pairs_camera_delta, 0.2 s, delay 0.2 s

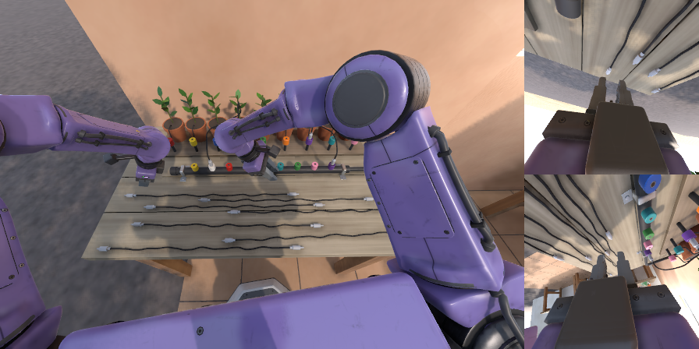R 36 -3 634, 54 47 70, 20 -88 44, 22. L -405 17 648, -53 48 70, 17 87 -47, 22. Base. Camera 657, 0 -57 -82

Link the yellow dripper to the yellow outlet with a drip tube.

R: position x=+17 y=+43 z=+47 rotation rx=-8.9 ry=+7.3 rz=-16.4 | L: position x=-37 y=+26 z=+33 rotation rx=-6.9 ry=-9.0 rz=+15.0 | base forward=+0 left=+0 turn_left=+0.0
